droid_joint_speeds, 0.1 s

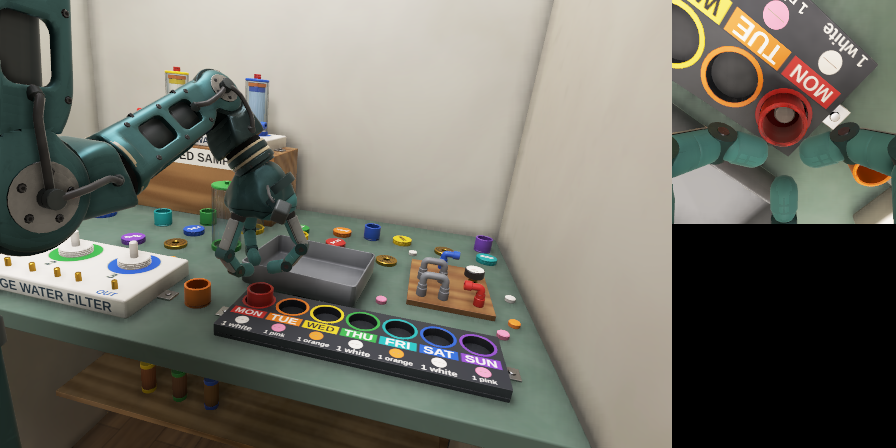R joints 6 -13 125 -39 -98 -114, 301 -90 60, 0 0 -100, -14 99 0, 24, tips 0 -21 136, 18 10 136, -17 10 136. Torso joints 783. Base. Camera -192 -297 317, 93 18 -31, 22 -97 9

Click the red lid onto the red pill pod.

[0.00, 0.03, 0.01, -0.01, -0.04, -0.03, 0.82, 0.000, 0.000, 0.000, 0.000, 0.000, 0.000, 0.000, 0.000, 0.000, 0.000, 0.000, 0.000, 0.00]
